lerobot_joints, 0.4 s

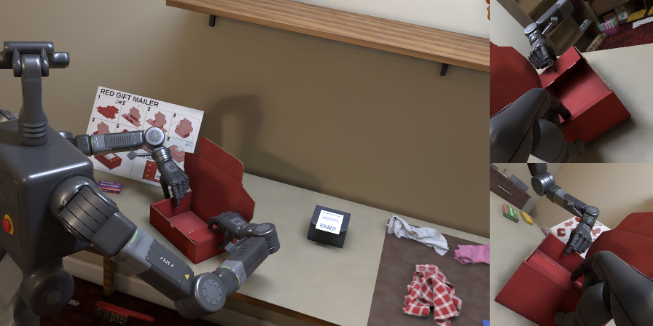R joints 41 31 -36 71 112 -73 -81, 495 -115 62, 3 53 -85, 2 85 53, 34, tips 14 13 125, 14 82 125, 6 44 72, -10 40 66, -21 39 59. L joints 50 32 -47 75 95 -74 -67, 500 116 53, 2 -19 -98, 2 98 -19, 13, tips 15 -27 124, 15 -67 125, 6 -43 74, -10 -40 66, -21 -39 59. Torso joints 321. Base. Camera -495 -1154 1114, 63 61 -48, 74 -67 12
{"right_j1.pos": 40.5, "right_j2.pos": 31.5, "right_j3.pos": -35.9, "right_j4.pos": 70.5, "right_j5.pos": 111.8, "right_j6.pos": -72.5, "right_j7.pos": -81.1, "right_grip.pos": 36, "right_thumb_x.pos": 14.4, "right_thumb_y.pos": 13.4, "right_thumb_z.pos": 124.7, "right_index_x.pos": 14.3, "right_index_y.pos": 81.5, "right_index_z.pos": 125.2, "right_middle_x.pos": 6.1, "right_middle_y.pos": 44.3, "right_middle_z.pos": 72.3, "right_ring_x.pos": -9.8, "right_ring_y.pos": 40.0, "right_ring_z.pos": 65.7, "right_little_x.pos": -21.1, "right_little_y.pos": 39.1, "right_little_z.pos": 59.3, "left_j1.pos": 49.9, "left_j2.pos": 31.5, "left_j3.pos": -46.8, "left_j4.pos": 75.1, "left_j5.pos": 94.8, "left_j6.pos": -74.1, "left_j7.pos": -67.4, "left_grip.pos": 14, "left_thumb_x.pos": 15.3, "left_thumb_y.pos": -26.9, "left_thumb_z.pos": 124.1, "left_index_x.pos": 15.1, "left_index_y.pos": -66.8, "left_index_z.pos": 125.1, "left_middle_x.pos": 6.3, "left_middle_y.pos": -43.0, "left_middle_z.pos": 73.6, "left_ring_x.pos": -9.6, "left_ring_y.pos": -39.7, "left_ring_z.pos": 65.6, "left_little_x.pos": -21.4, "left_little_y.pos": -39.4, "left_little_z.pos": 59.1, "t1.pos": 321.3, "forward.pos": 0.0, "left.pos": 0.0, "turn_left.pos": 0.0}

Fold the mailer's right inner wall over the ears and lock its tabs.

{"right_j1.pos": 40.3, "right_j2.pos": 31.3, "right_j3.pos": -36.1, "right_j4.pos": 69.9, "right_j5.pos": 111.5, "right_j6.pos": -72.4, "right_j7.pos": -81.3, "right_grip.pos": 16, "right_thumb_x.pos": 15.2, "right_thumb_y.pos": 23.7, "right_thumb_z.pos": 123.9, "right_index_x.pos": 15.1, "right_index_y.pos": 73.9, "right_index_z.pos": 125.4, "right_middle_x.pos": 6.1, "right_middle_y.pos": 43.7, "right_middle_z.pos": 71.1, "right_ring_x.pos": -9.8, "right_ring_y.pos": 40.0, "right_ring_z.pos": 63.7, "right_little_x.pos": -21.2, "right_little_y.pos": 39.1, "right_little_z.pos": 57.1, "left_j1.pos": 49.3, "left_j2.pos": 31.1, "left_j3.pos": -47.5, "left_j4.pos": 73.7, "left_j5.pos": 94.3, "left_j6.pos": -74.2, "left_j7.pos": -68.1, "left_grip.pos": 13, "left_thumb_x.pos": 15.4, "left_thumb_y.pos": -27.1, "left_thumb_z.pos": 124.0, "left_index_x.pos": 15.4, "left_index_y.pos": -66.7, "left_index_z.pos": 125.6, "left_middle_x.pos": 5.3, "left_middle_y.pos": -44.5, "left_middle_z.pos": 81.9, "left_ring_x.pos": -9.6, "left_ring_y.pos": -39.7, "left_ring_z.pos": 65.1, "left_little_x.pos": -21.1, "left_little_y.pos": -39.4, "left_little_z.pos": 58.7, "t1.pos": 320.4, "forward.pos": -0.1, "left.pos": -0.2, "turn_left.pos": 0.0}
